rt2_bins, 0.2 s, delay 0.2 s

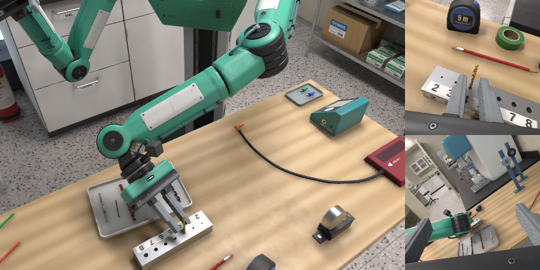R 536 -330 317, 83 56 -7, 49 -78 -39, 110. L 792 104 51, 45 73 -52, 85 -53 0, 16. Camera 1187 216 684, -72 -13 -69, -19 98 2

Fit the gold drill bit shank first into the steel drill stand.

0 128 128 128 128 128 128 0 125 124 132 126 128 128 126
